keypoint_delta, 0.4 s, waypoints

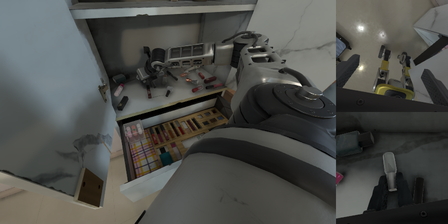R -133 322 569, -47 71 53, 75 0 67, 16. L -371 44 13, 1 100 1, 57 -2 82, 110. Base. Head -50 45. Camera 1314, 0 71 71, 100 0 0

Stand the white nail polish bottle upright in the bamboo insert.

R536470484496493506493505489 L500500500 B500500500 E501500
